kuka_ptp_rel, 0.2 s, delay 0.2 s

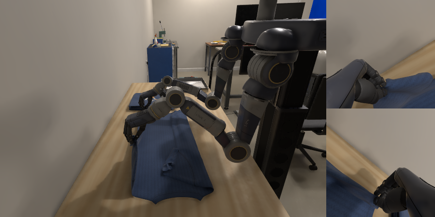R joints 18 18 0 87 23 -57 -28, 588 -288 63, 28 3 -96, 95 10 28, 0, tips 15 36 125, 22 51 126, 3 51 126, -12 47 122, -28 49 110. L joints 8 18 -9 110 -4 -75 8, 549 212 163, 28 3 -96, -96 -10 -28, 0, tips 15 -37 125, 21 -52 126, 4 -49 126, -13 -47 122, -28 -49 109. Torso joints 622. Base. Camera 383 824 570, 6 -91 -42, -100 -5 -3

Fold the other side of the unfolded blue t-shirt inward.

R: PTP_REL {A1 0.59, A2 -2.18, A3 0.37, A4 1.40, A5 2.22, A6 1.79, A7 -2.03}
L: PTP_REL {A1 -0.15, A2 -5.98, A3 -0.33, A4 4.53, A5 -1.49, A6 3.00, A7 0.15}
L: GRIP(0.4)
